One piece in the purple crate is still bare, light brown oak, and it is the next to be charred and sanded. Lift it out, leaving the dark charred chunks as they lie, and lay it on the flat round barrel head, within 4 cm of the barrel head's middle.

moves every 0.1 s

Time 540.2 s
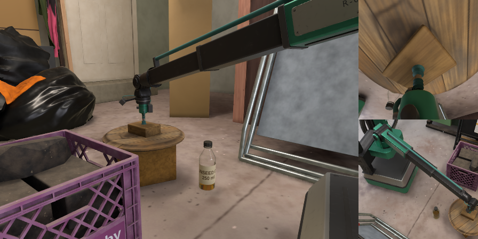C514 R461577535500600500472500596000e476523516

hold
R500504500499500500530
hold
hold
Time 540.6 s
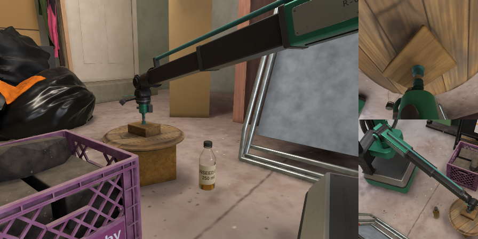C514 R461577535500600500472500596000e476523517

hold
hold
hold
R500499500
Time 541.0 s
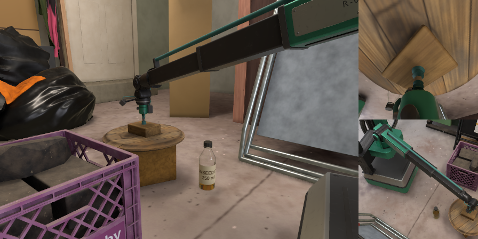C514 R461578535500600500472500596040e476524517

R500496500
R500489499502500501500
R500481499505500504500
R503474496509500507500
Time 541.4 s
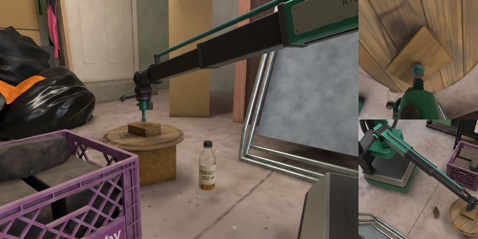C514 R461574535498600503472497596040e477520515

R506472494512500510500
R508470490514500512500
R510471488514500512500
R512473485514500512500
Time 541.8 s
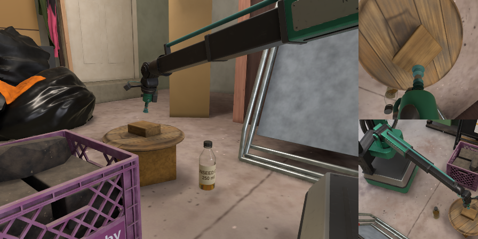C514 R464561531481595523475473593040e488510502

R513474484514500512500
R513475484514500511500
R512479485513500510500
R510484488510500508500
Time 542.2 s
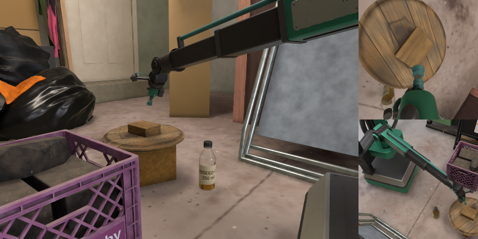C514 R470551524467585540480452586040e500505487

R507490492506500506500
R504494496503500503500
hold
hold
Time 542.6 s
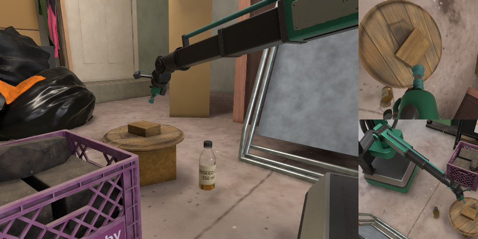C514 R471549523463582543482448584040e504504483

hold
hold
hold
hold
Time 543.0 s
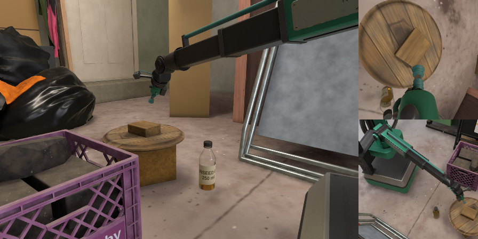C514 R471549523464582543482448584040e504504483

hold
hold
hold
hold
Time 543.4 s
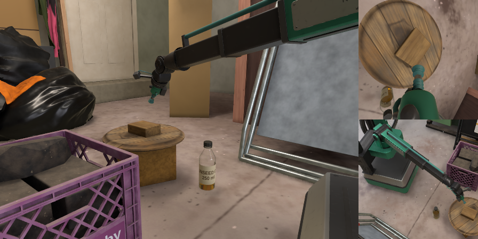C514 R471549523464582543482448584040e504504483

done
